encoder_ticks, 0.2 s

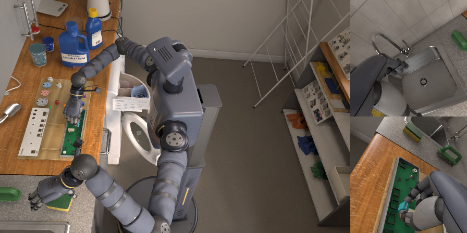R joints 50 62 -67 110 91 -49 -34, 457 -182 72, 0 7 -100, 33 94 6, 4, tips 15 33 124, 15 61 125, 7 44 72, -10 40 64, -22 39 58. L joints 81 72 -42 108 79 -98 29, 489 388 402, 0 0 -100, -100 0 0, 96, tips 15 12 123, 21 -106 124, 4 -106 125, -13 -107 122, -28 -104 102. Torso joints 825. Base. Camera 323 920 1431, -21 -62 -76, -98 17 13
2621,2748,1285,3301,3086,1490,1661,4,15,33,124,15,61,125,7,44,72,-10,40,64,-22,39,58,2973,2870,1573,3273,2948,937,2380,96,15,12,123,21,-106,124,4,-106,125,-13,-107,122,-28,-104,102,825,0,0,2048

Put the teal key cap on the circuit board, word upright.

2616,2707,1279,3261,3135,1457,1531,0,15,36,124,16,59,125,6,43,72,-10,40,64,-21,39,58,2975,2869,1574,3273,2948,935,2381,96,15,12,123,21,-106,124,4,-106,125,-13,-107,122,-28,-104,102,825,0,0,2048
